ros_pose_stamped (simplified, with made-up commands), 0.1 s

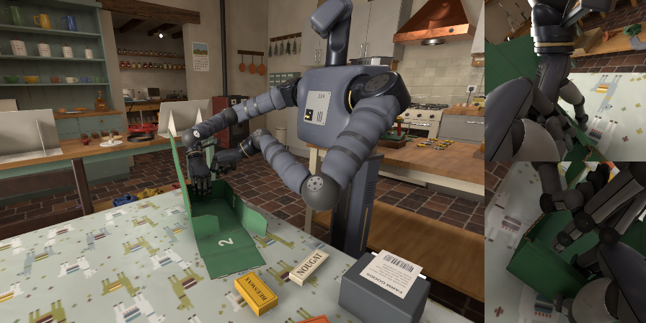R 513 -122 37, 0 0 -100, -5 100 0, 4, tips 15 40 123, 21 60 125, 4 59 125, -12 59 120, -27 57 109. L 461 -110 99, 27 -20 -94, -88 35 -32, 0, tips 21 -44 80, 17 -48 125, 6 -44 75, -10 -40 66, -23 -39 59. Base. Camera 699 728 433, -35 -88 -30, -93 38 -1
right_pose: {position: {x: 0.5126, y: -0.1221, z: 0.0371}, orientation: {x: 0.024, y: -1.000, z: 0.000, w: 0.001}}
right_gripper: {position: 0.0040}
right_thumb: {thumb_x: 0.0149, thumb_y: 0.0404, thumb_z: 0.1226}
right_index: {index_x: 0.0214, index_y: 0.0597, index_z: 0.1252}
right_middle: {middle_x: 0.0037, middle_y: 0.0591, middle_z: 0.1254}
right_ring: {ring_x: -0.0122, ring_y: 0.0586, ring_z: 0.1203}
right_little: {little_x: -0.0272, little_y: 0.0568, little_z: 0.1092}
left_pose: {position: {x: 0.4608, y: -0.1098, z: 0.0995}, orientation: {x: -0.549, y: 0.819, z: -0.159, w: 0.056}}
left_gripper: {position: 0.0000}
left_thumb: {thumb_x: 0.0213, thumb_y: -0.0443, thumb_z: 0.0804}
left_index: {index_x: 0.0175, index_y: -0.0483, index_z: 0.1247}
left_middle: {middle_x: 0.0060, middle_y: -0.0435, middle_z: 0.0746}
left_ring: {ring_x: -0.0102, ring_y: -0.0402, ring_z: 0.0663}
left_little: {little_x: -0.0227, little_y: -0.0386, little_z: 0.0594}
base: {forward: 0.0000, left: 0.0000, turn_left: 0.000}

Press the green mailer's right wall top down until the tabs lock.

right_pose: {position: {x: 0.5128, y: -0.1225, z: 0.0359}, orientation: {x: 0.025, y: -1.000, z: 0.001, w: 0.001}}
right_gripper: {position: 0.0000}
right_thumb: {thumb_x: 0.0134, thumb_y: 0.0578, thumb_z: 0.1152}
right_index: {index_x: 0.0205, index_y: 0.0468, index_z: 0.1203}
right_middle: {middle_x: 0.0041, middle_y: 0.0540, middle_z: 0.1234}
right_ring: {ring_x: -0.0121, ring_y: 0.0576, ring_z: 0.1200}
right_little: {little_x: -0.0259, little_y: 0.0560, little_z: 0.1087}
left_pose: {position: {x: 0.4627, y: -0.1121, z: 0.0893}, orientation: {x: -0.549, y: 0.818, z: -0.161, w: 0.056}}
left_thumb: {thumb_x: 0.0213, thumb_y: -0.0444, thumb_z: 0.0804}
left_index: {index_x: 0.0173, index_y: -0.0490, index_z: 0.1252}
left_middle: {middle_x: 0.0060, middle_y: -0.0435, middle_z: 0.0745}
left_ring: {ring_x: -0.0103, ring_y: -0.0398, ring_z: 0.0656}
left_little: {little_x: -0.0226, little_y: -0.0386, little_z: 0.0593}
